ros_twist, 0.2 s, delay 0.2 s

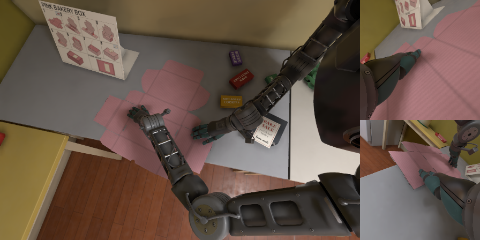R 306 121 773, -3 0 -100, 94 34 -2, 30, tips 56 104 74, 27 143 97, 8 154 101, -18 145 98. L 640 144 770, 0 1 -100, -94 34 0, 31, tips 55 -104 75, 27 -146 94, 5 -153 102, -17 -145 97. Base. Camera 349 318 1545, 17 -28 -95, -95 -29 -9

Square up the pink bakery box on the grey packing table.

right_twist: {linear: {x: 0.000, y: 0.000, z: 0.000}, angular: {x: 0.00, y: 0.00, z: 0.00}}
right_gripper: {position: 0.015}
right_thumb: {thumb_x: 0.000, thumb_y: 0.000, thumb_z: 0.000}
right_index: {index_x: 0.000, index_y: 0.000, index_z: 0.000}
right_middle: {middle_x: 0.000, middle_y: 0.000, middle_z: 0.000}
right_ring: {ring_x: 0.000, ring_y: 0.000, ring_z: 0.000}
left_twist: {linear: {x: 0.000, y: 0.000, z: 0.000}, angular: {x: 0.00, y: 0.00, z: 0.00}}
left_gripper: {position: 0.016}
left_thumb: {thumb_x: 0.000, thumb_y: 0.000, thumb_z: 0.000}
left_index: {index_x: 0.000, index_y: 0.000, index_z: 0.000}
left_middle: {middle_x: -0.006, middle_y: 0.003, middle_z: 0.005}
left_ring: {ring_x: 0.000, ring_y: 0.000, ring_z: 0.000}
cmd_vel: {linear: {x: 0.000, y: 0.000}, angular: {z: 0.00}}
